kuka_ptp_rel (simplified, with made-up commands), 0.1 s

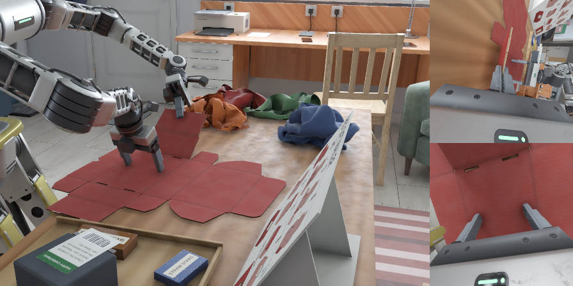R joints 68 23 -101 106 54 -58 27, 368 31 18, 16 34 -93, 91 -41 0, 90. L joints 65 66 -93 85 151 -51 -30, 449 237 87, 14 -84 -53, -25 -54 80, 2. Torso joints 417. Base. Camera 579 -1168 534, -2 93 -35, 100 2 1

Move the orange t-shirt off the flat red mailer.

R: PTP_REL {A1 0.05, A2 0.02, A3 0.03, A4 0.05, A5 0.06, A6 -0.04, A7 0.00}
L: PTP_REL {A1 -3.22, A2 -1.04, A3 3.54, A4 -2.39, A5 1.20, A6 -2.81, A7 -0.35}
L: GRIP(0.0)
